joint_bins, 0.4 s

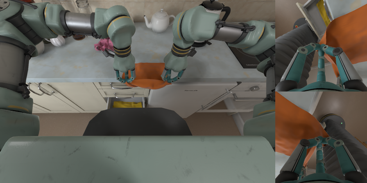R joints 90 39 -83 123 138 -119 -55, 389 -152 987, -7 0 -100, -100 0 7, 0, tips 0 -2 146, 0 7 144, -9 -2 146. L joints 98 23 -93 117 -113 105 60, 388 52 987, -7 0 -100, 100 0 -7, 0, tips 0 5 147, 7 -5 146, -6 -3 146. Torso joints 366. Base. Head 0 60. Camera 93 -1 1383, 50 0 -87, 0 -100 0

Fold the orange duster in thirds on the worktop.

141 125 131 109 139 121 117 88 128 128 128 128 128 128 128 128 128 143 126 129 109 135 135 107 90 128 128 128 128 128 128 128 128 128 128 128 128 128 128 128
